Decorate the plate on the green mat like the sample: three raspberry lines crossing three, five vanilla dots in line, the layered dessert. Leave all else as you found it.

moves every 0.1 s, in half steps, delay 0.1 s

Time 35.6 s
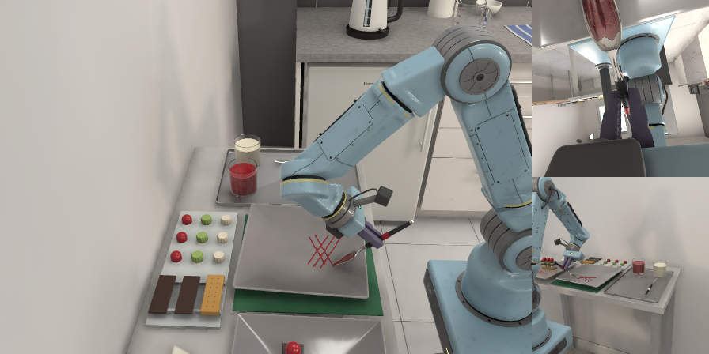C535 R553657418573568491513500599009e576569422

hold
R511494504498500496500
R519492507499500494500
R515500504500500496500
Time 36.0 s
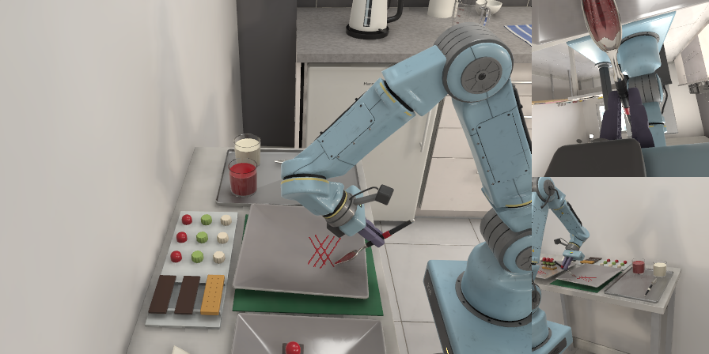C535 R554657419574567490513500599009e577568422

R505508502
R501508502
R499506503
R498504505
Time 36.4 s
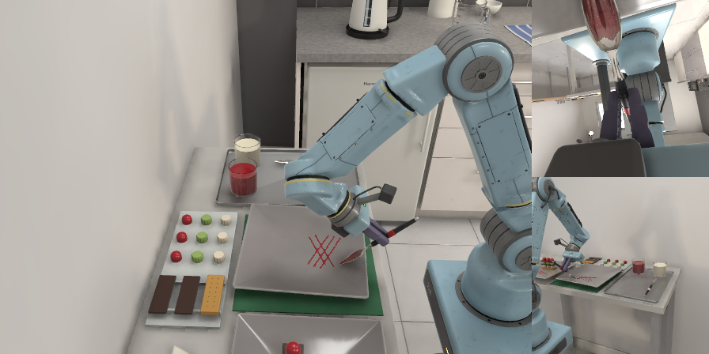C535 R556657419575565490513500599009e577568423

R498502510
R497502512
R497502512
R497500512
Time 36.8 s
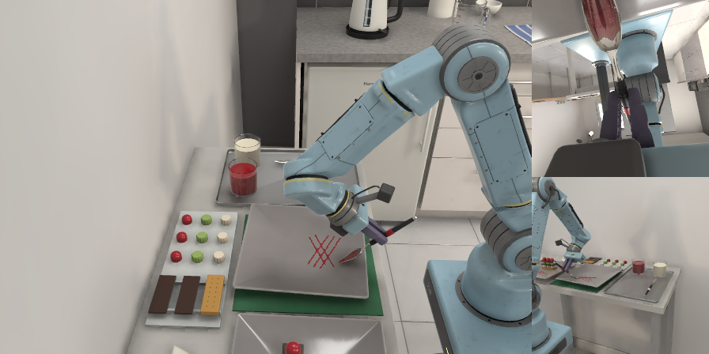C535 R555658421575565490513500599009e576569424

R497500512
R495500513
R495500513
R497502512
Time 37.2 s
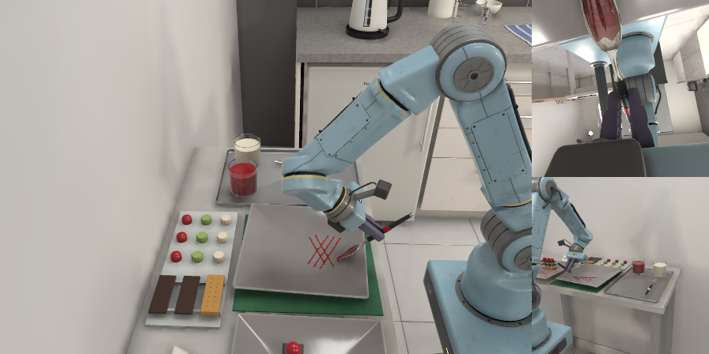C535 R555658424575565490513500599009e575569424

R497502512
R495500513
R495500513
R497502512
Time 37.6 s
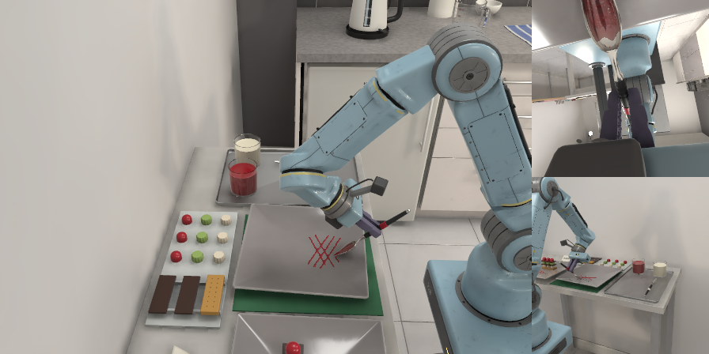C535 R554658427575566490513500599009e574570426

R497502512
R495500513
R495500513
R497500512
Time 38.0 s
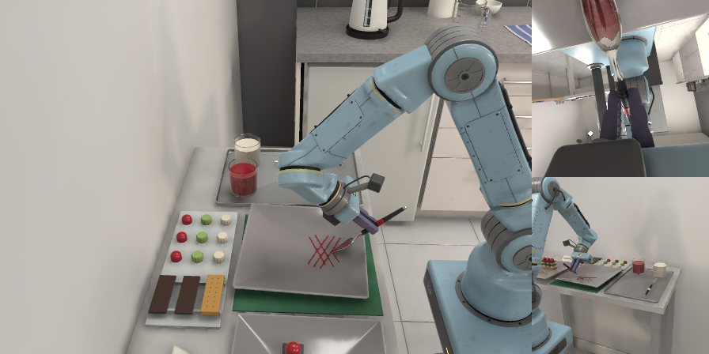C535 R553659430575566490513500599009e573570426

R497500512
R497500512
R495502513
R497502512
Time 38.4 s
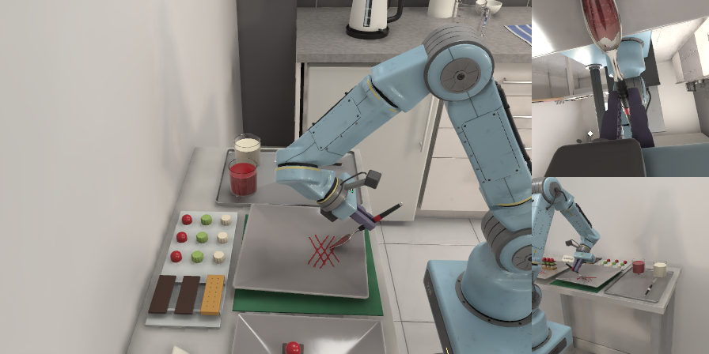C535 R552659432575566490513500599009e573571427

R497500512
R498500514
R496500515
R495500513
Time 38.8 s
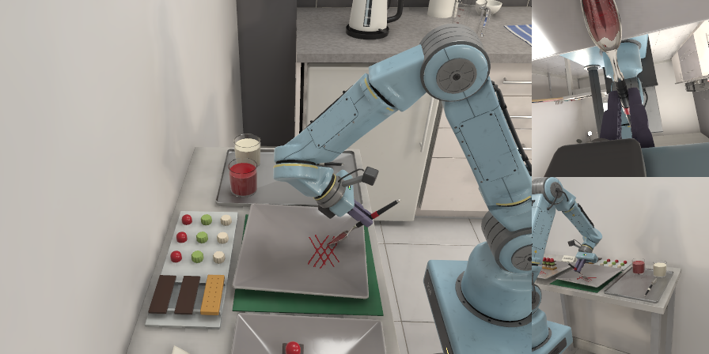C535 R551659435575566490513500599009e572571429

R497500512
R497502512
R497502512
R495500513
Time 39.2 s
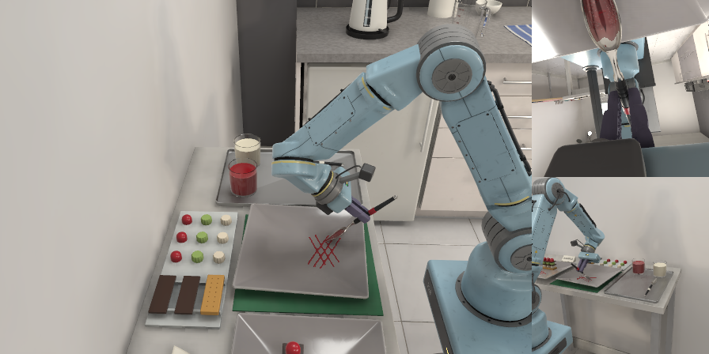C535 R550659438575566490513500599009e571572430

R495500513
R495500513
R497498512
R497498512
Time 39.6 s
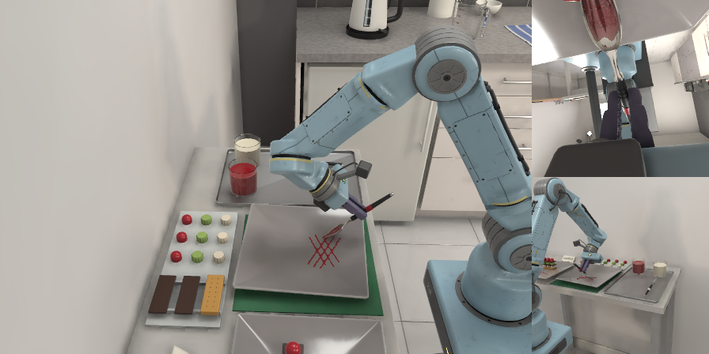C535 R549659441575566490513500599009e570572431

R497498512
R497494508
R500488504
hold
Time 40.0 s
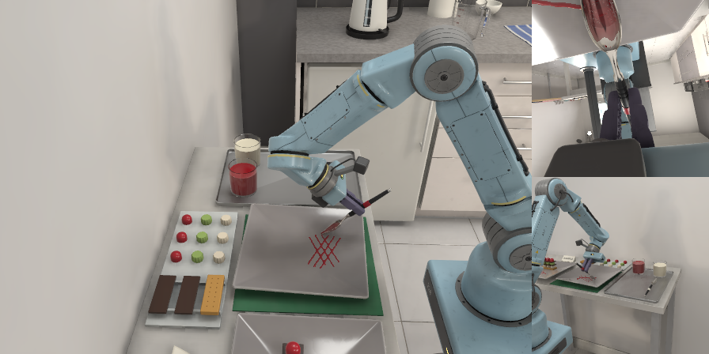C535 R549658444575566490513500599009e570573432

hold
hold
R497494484500500496500
R496490462499500494500
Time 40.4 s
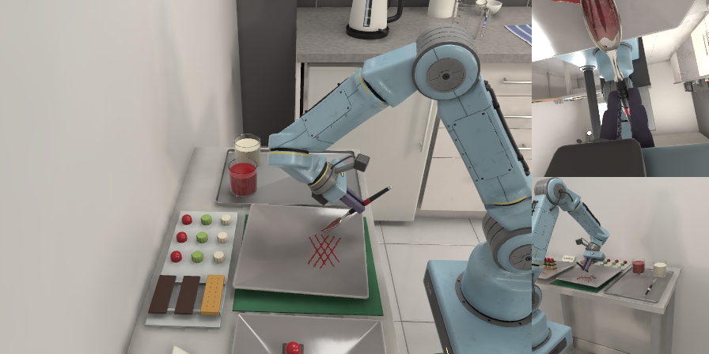C535 R549657444575565490513500599009e570572431

R494488439499500492500
R495488426499500492500
R495496417499500494500
R499504419498500496500
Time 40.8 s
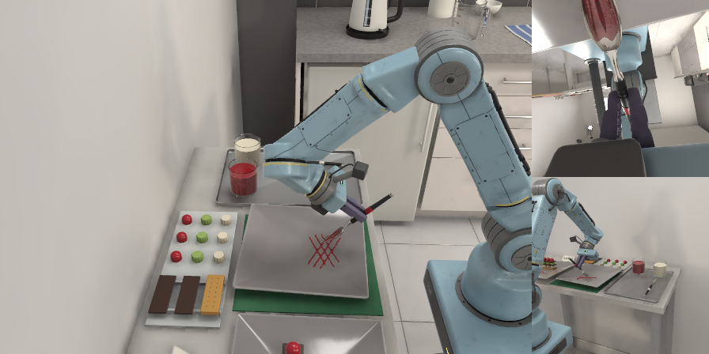C535 R548655432578561490512500599009e570572428

R499506439
R499506459
R502508479
R504512494
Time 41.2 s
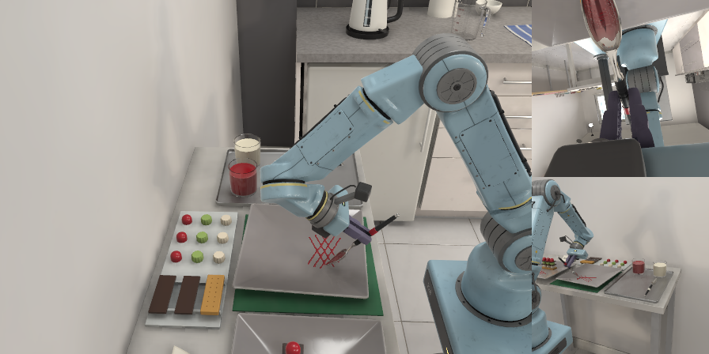C535 R547656418579560490512500599009e569573423

R503510501
R503508503
R502504505
R498502510
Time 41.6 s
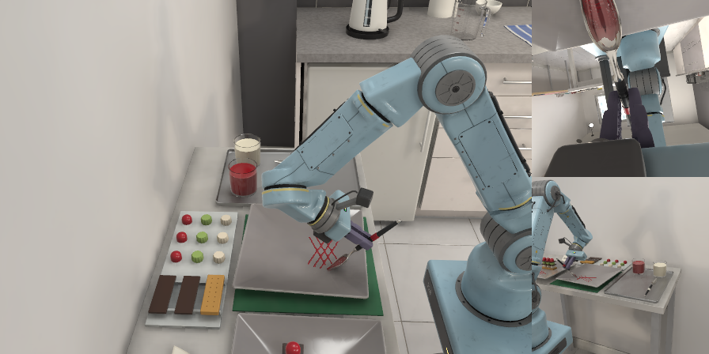C535 R548658417579560490512500599009e568573422

R497500512
R497498512
R497492512
R498486510
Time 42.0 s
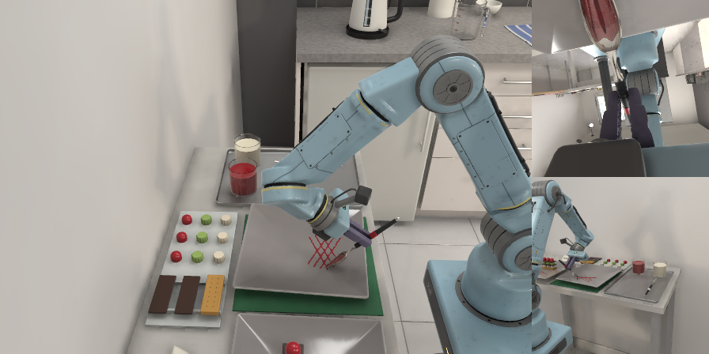C535 R548658420579560490512500599009e568574423

hold
hold
hold
R500484500
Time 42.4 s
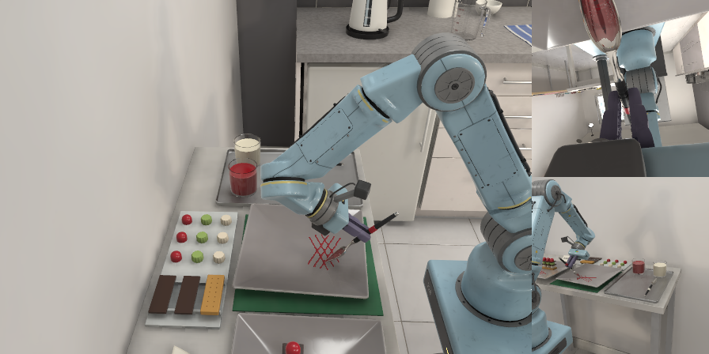C535 R547656421579560490512500599009e568573424

R498472505501500502500
R491488535501500513500
R483512565503500525500
R478524582504498533500
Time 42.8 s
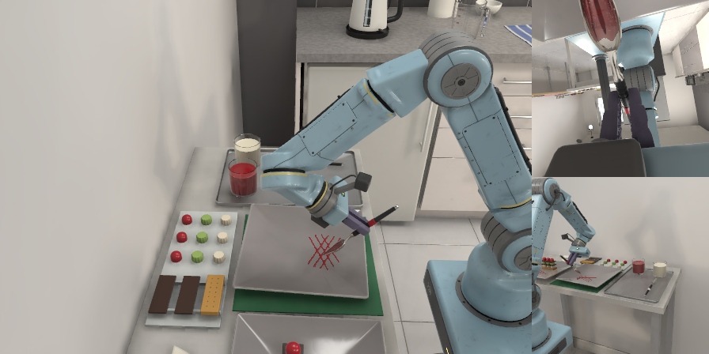C535 R546653426575565490512501599009e572571426

R477526585506498537500
R476524588506498537500
R477524590504498538500
R476526588503498536500
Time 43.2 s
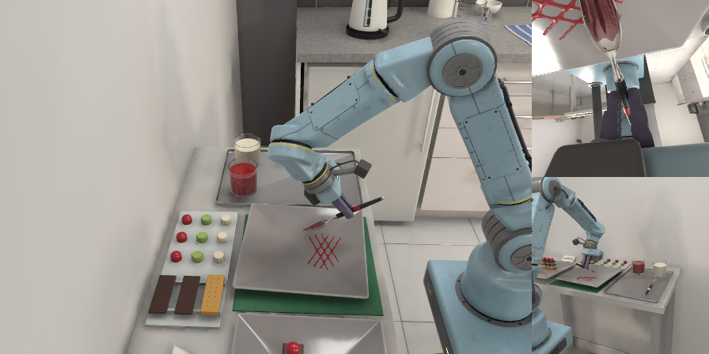C535 R541658443558581493511500599009e575569430

R478524587503498536500
R477524590504498538500
R477524590506498537500
R476526588506498537500
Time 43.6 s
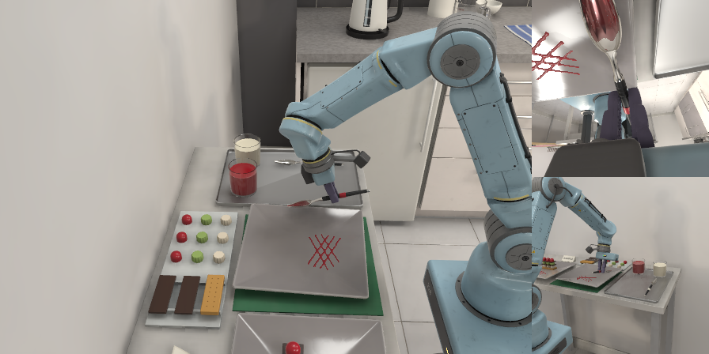C535 R536664465530595496509501600009e579569438

R477526585503500536500
R480528577503500531500
R482534567504498524500
R486540548501498513500
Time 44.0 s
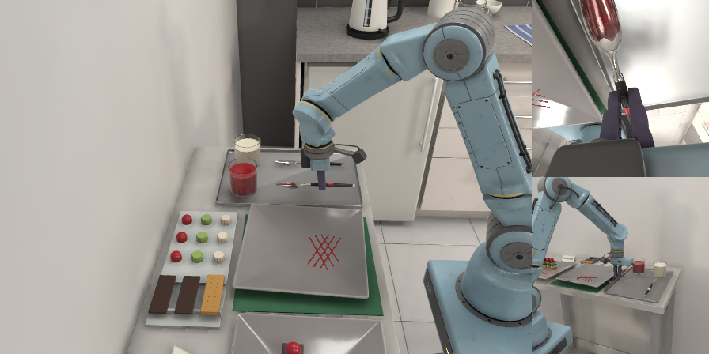C535 R531670481509600499509500600009e579570444

R491542533500500504500
R497532517
R500520504
R500510500
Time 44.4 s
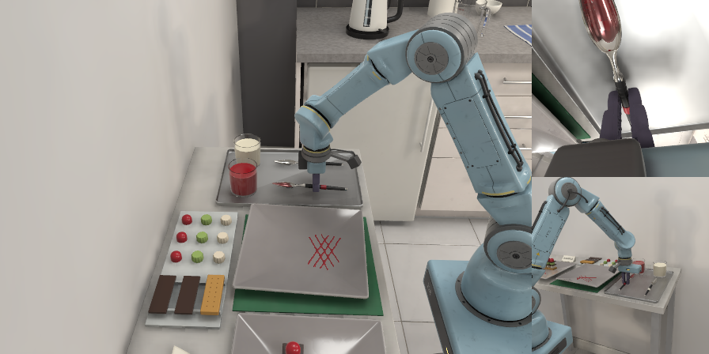C535 R529678489503600500508500600009e575573450

hold
hold
R500500500500500500512
hold
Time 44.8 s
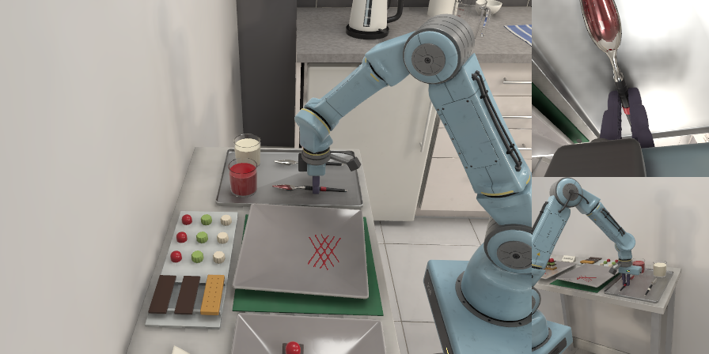C535 R529679489503600500508500600010e574574451

hold
hold
R499496498
R498476496
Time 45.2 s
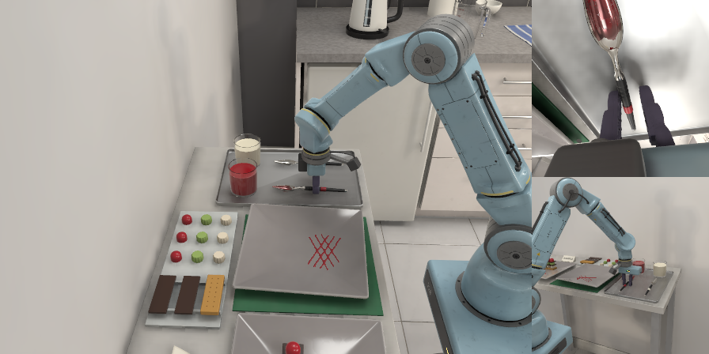C535 R529679489503600500508500600021e574574451

R500456500
R503464527501500502503
R504484557
R506496576499502503500
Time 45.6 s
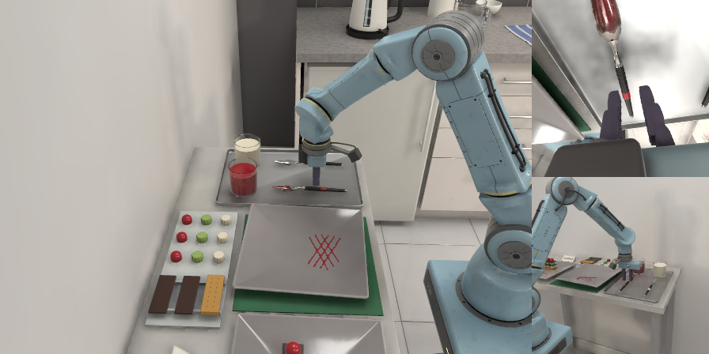C535 R529672490502600500508500600023e577572450

R506496581
R508498582501500502500
R506502576501500502500
R504506557
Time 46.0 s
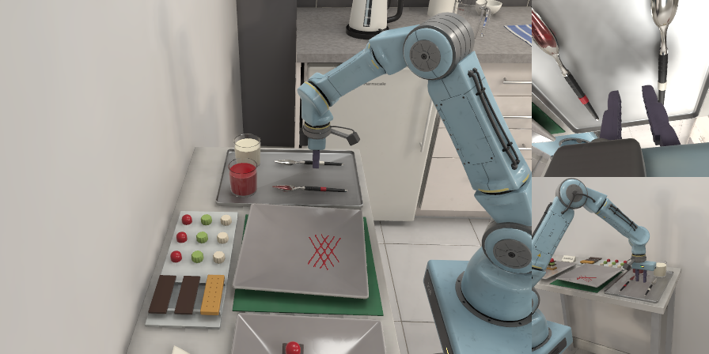C535 R531672510501600500509500600024e576577461

R504510538
R501506517
hold
hold
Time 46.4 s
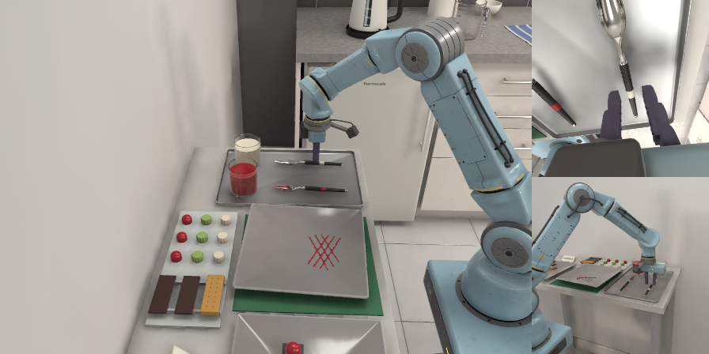C535 R532673517500600500509500600024e575579464

R500500500
R500502500
R500514500
R497528499500498500500
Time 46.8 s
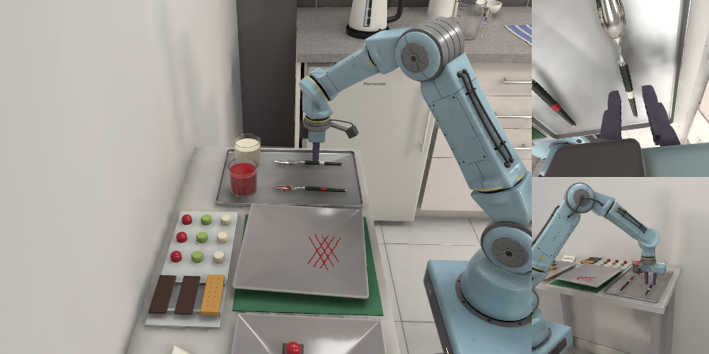C535 R531673517500600500509500600024e575579465

R497530499
R500524500500500500493
R501514506
R500504511
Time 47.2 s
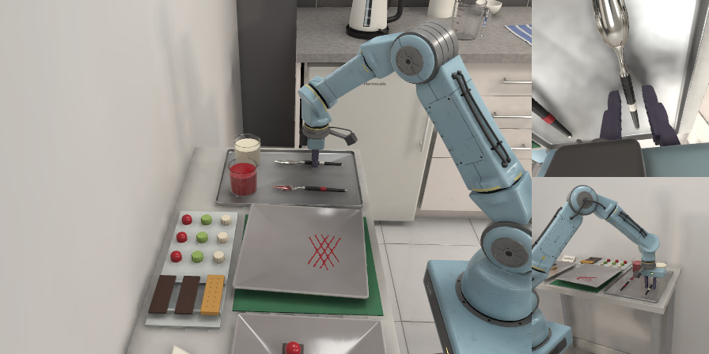C535 R531679517500600500508500600023e573581466

R501500508
hold
hold
R500500500500500500483
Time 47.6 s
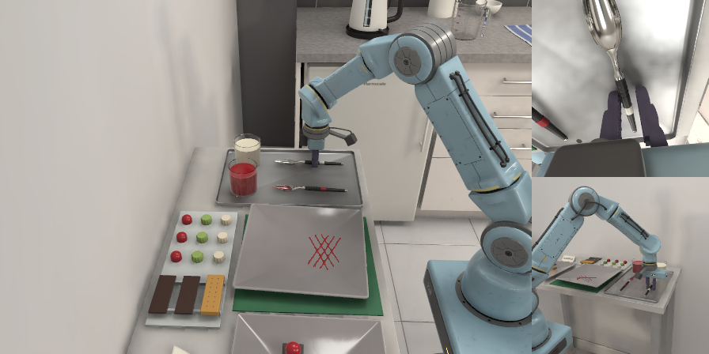C535 R531679518500600500508500600017e573582467

hold
hold
hold
hold
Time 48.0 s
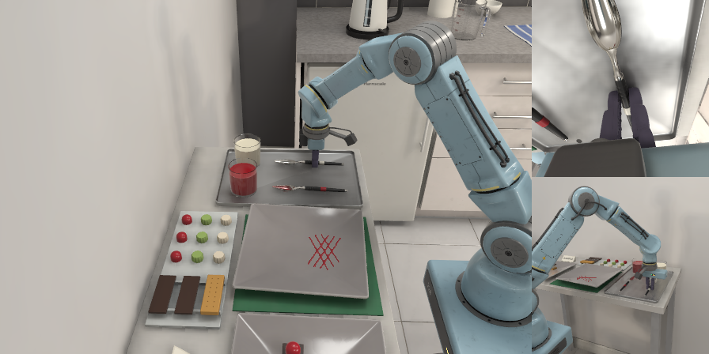C535 R531679518500600500508500600010e573582467

hold
hold
hold
R500480500
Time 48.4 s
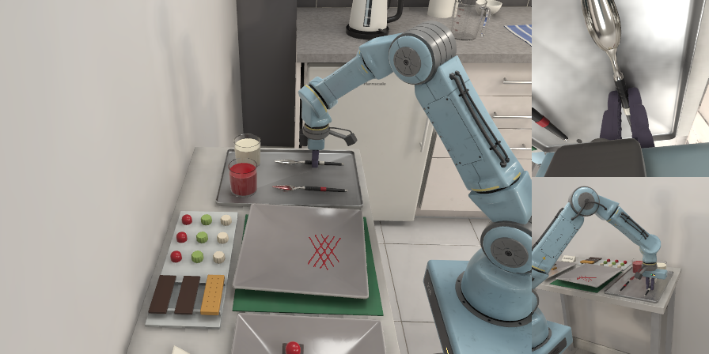C535 R531679518500600500508500600009e573582467

R499460503502498499500
R499452512505488491500
R495454522508478483500
R492456526509474481500
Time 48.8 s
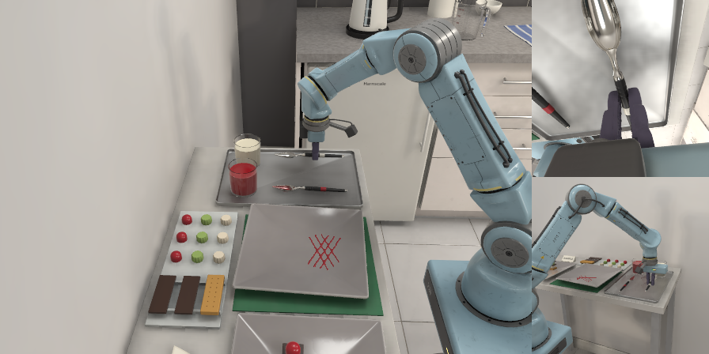C535 R531671520504600503502497600009e574580465

R492454526509474481500
R489454525510474478500
R487454524510474478500
R482454523511474480500
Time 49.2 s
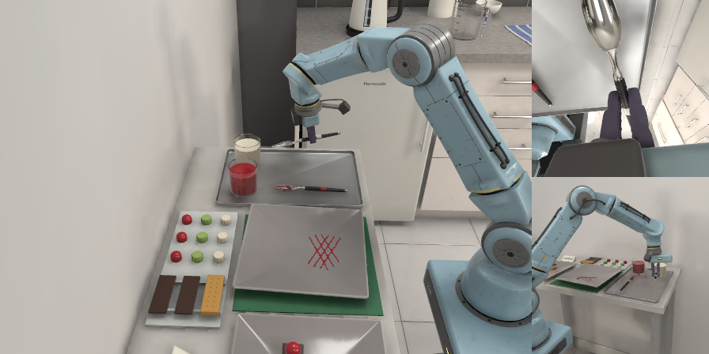C535 R529661526519598512481492598009e570582464

R482456523511474480500
R477458521511474480500
R474460520509474481500
R470464520508474479500
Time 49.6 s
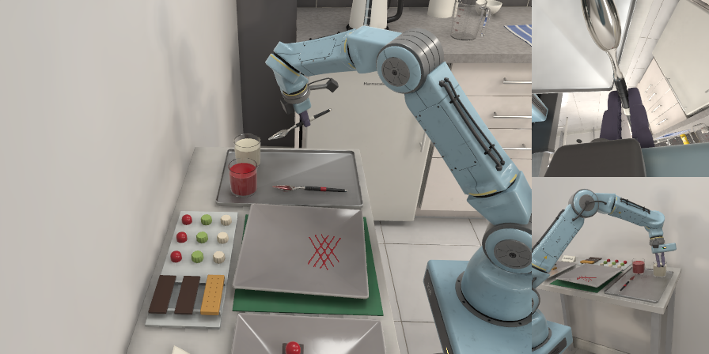C535 R525652530528593523463489592009e566584463

R464468518511474480500
R461474515511476480500
R458474514511474480500
R455478516511474480500
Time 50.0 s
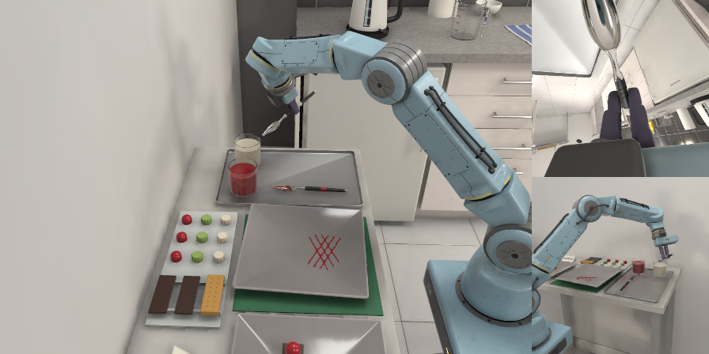C535 R518645534537586535444490582009e559590462

R451480513509474481500
R448484510509474481500
R447486509511474480500
R449486508511476480500
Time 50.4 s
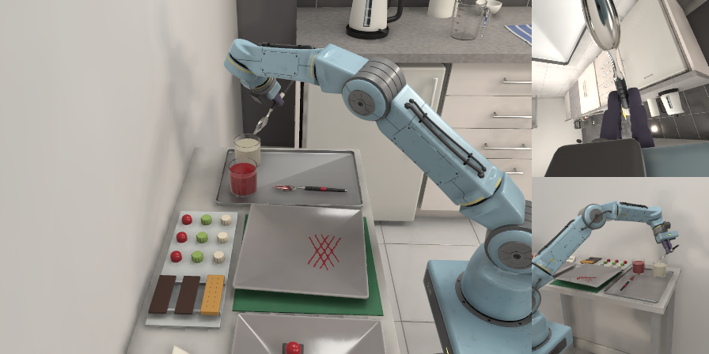C535 R505640537541576551426495567009e548601462

R452488506510478482500
R470494502506486489500
hold
hold
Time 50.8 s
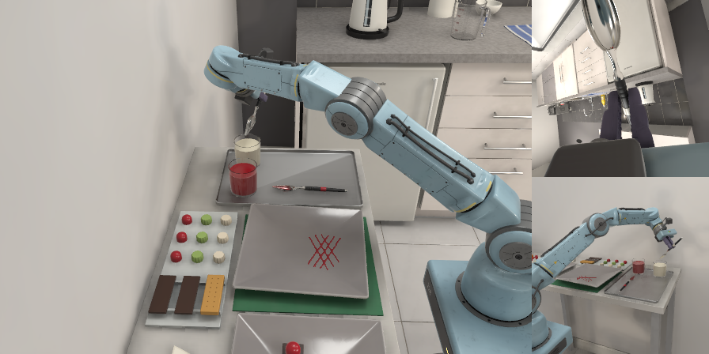C535 R497638538541568560417500556009e543608462

hold
R498512496
R497526493
R495532494
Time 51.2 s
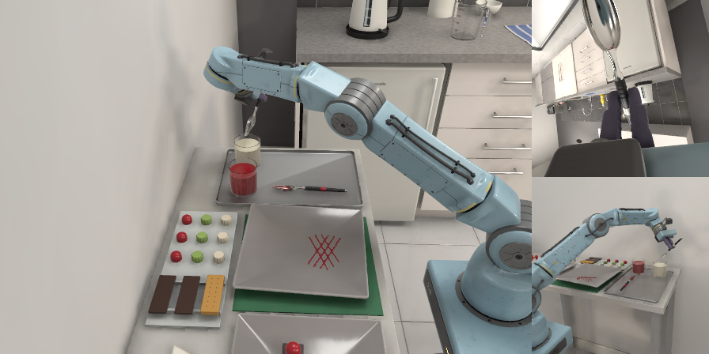C535 R497640538541568560418500557009e543608461

R495534494
R496534495
R498532495
R498530495
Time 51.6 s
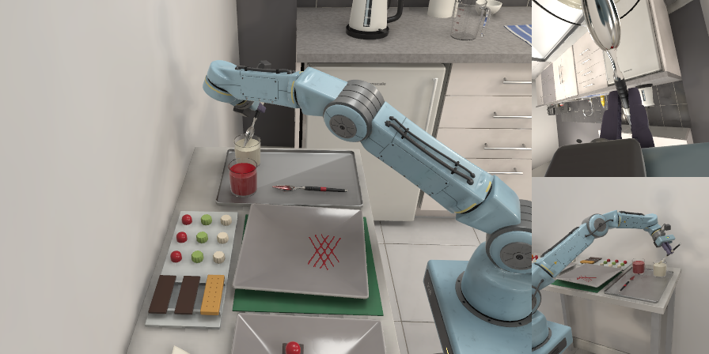C535 R496646537541568560417500556009e542608460

R498528495
hold
R500500500
R501492502
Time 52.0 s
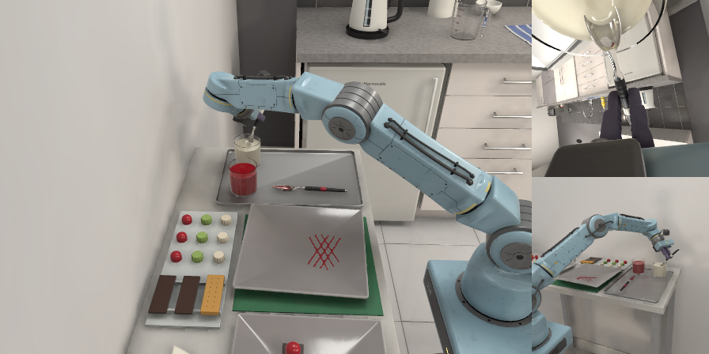C535 R496651536541568560418500557009e541609460

R502492504
R501494502
R501494502
R501492502
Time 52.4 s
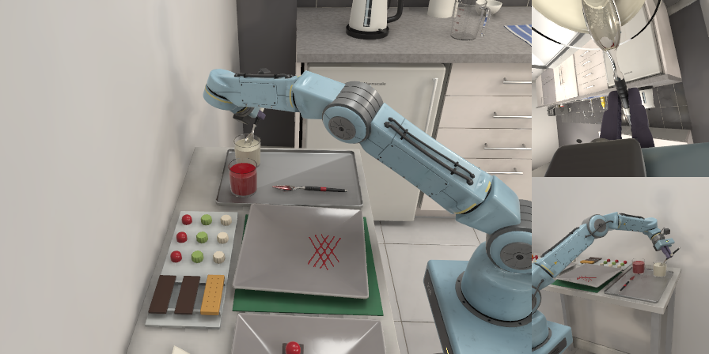C535 R496650536541568560417500557009e542609460

R503492501
R501494502
R501494502
R501494502
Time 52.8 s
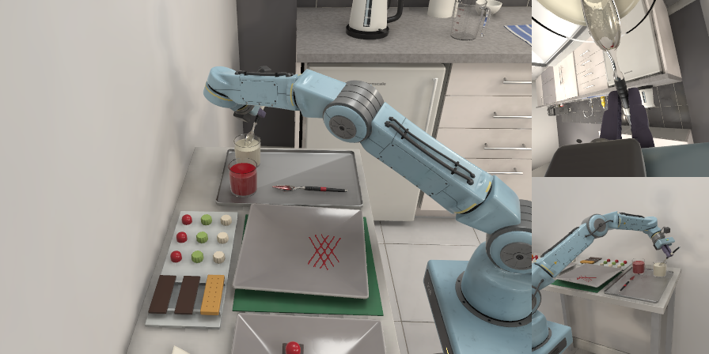C535 R496649536541568560417500556009e542609460

R503492501
R501494502
R501494502
R501494502
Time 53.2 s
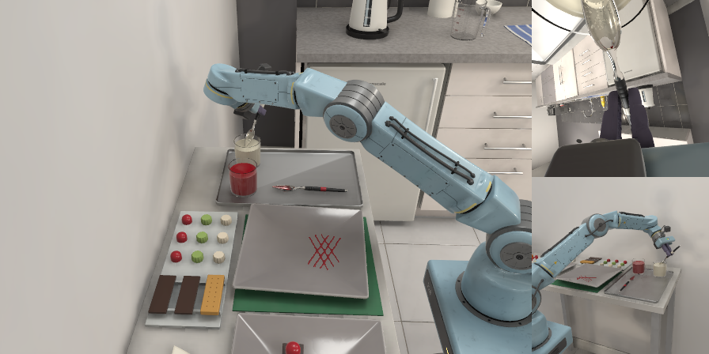C535 R496647537541568560417500556009e542608460

R503494501
R501494502
R501492502
R501494502
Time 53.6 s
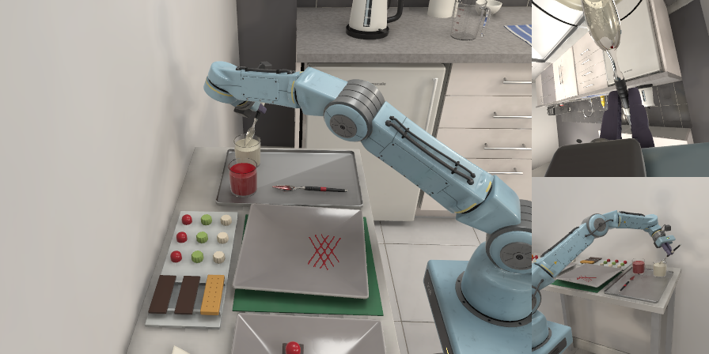C535 R496646537541568560417500556009e542608460

R502492504
R502494505497500503500
R505494506492500506500
R509494511486500508500
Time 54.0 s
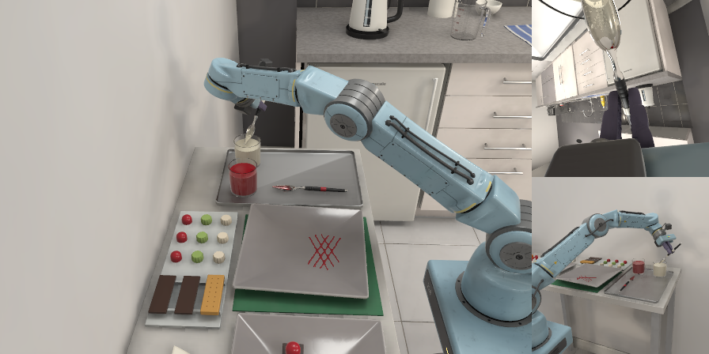C535 R497644538540570559418500557009e543607462

R512494517482500513500
R512494517480500514500
R511494515480500514500
R506498508489500509500
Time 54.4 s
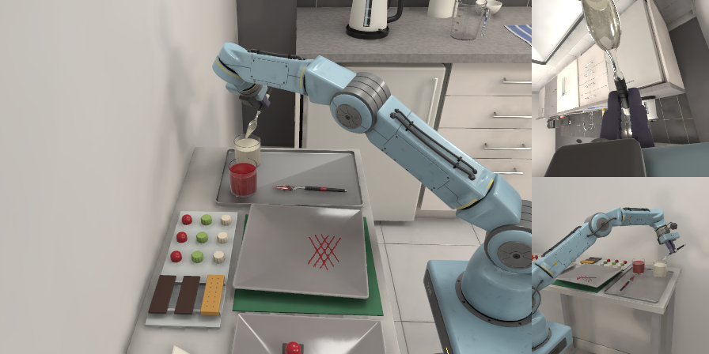C535 R499643541534579550418500557009e547607467

hold
hold
hold
R514500478499506498500
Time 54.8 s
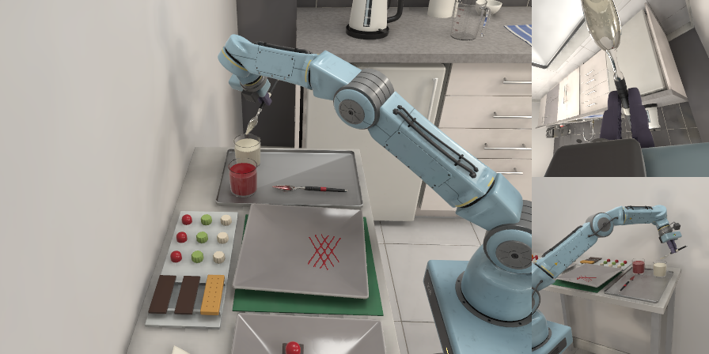C535 R500643542531583546417499556009e548606469

R531500451499512498500
R544496427500518500500
R552496415500522500500
R556498406500524500500
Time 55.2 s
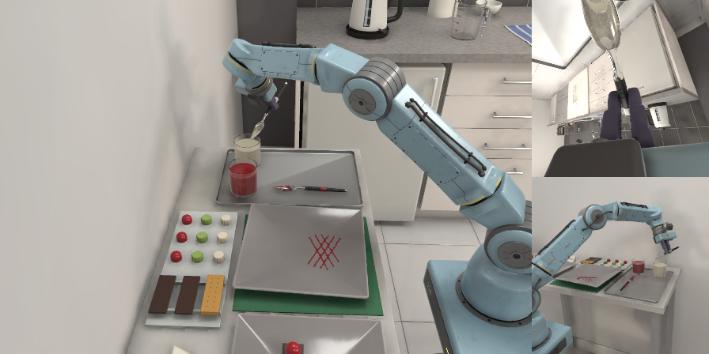C535 R506643533535583543422500563009e552596461

R556498406500526500500
R555498407498526501500
R554500405498524501500
R554504405500524500500
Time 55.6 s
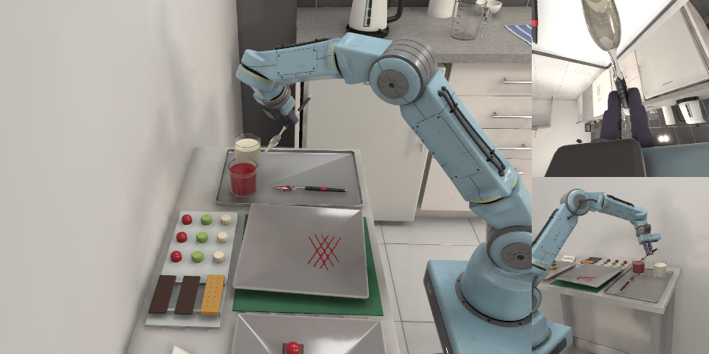C535 R518643512542583536436500576009e561582449

R551508404499526498500
R551510404499526498500
R549510403500526500500
R548510402500526500500
